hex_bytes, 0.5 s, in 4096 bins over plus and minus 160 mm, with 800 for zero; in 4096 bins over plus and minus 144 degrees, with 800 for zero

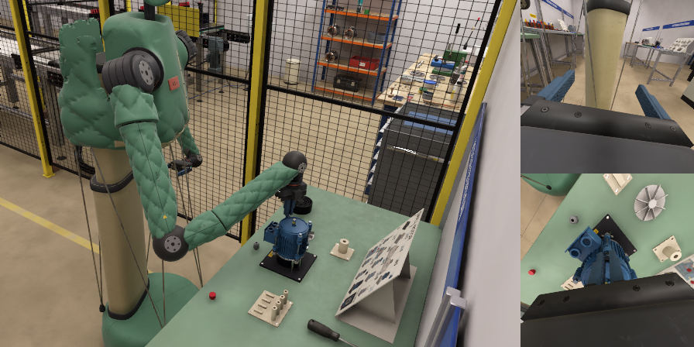R 168 847 1284, 0 100 1, 84 0 54, 9. L -403 1040 1886, -52 -4 -86, -85 11 51, 110. Base. Camera 1036, 3 47 88, 100 -7 0

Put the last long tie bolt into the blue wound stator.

7FE8037F78027FD8D3FFF800800800800800800000800800800
